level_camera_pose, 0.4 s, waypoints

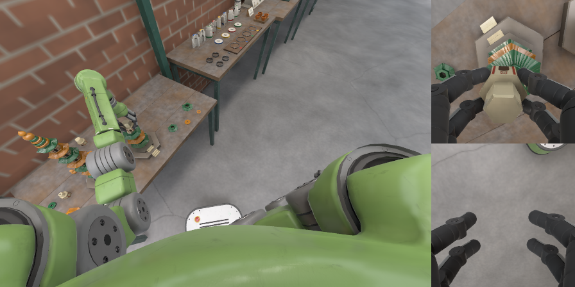R 477 631 143, 0 100 0, -89 0 46, 57, tips 18 -37 146, 18 36 147, -18 36 146, -18 -36 147. L -438 591 432, 0 100 0, -92 0 -39, 27, tips 19 22 146, 18 -22 146, -18 -22 146, -18 22 146. Base. Camera 825, 0 87 49, 100 0 0
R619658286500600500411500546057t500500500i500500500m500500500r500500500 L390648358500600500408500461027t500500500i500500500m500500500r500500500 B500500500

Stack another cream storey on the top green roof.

R619658286500600500411500545057m500501500r500499500 L390648358501600500411500454013t500485494i500523491m500523492r500477491
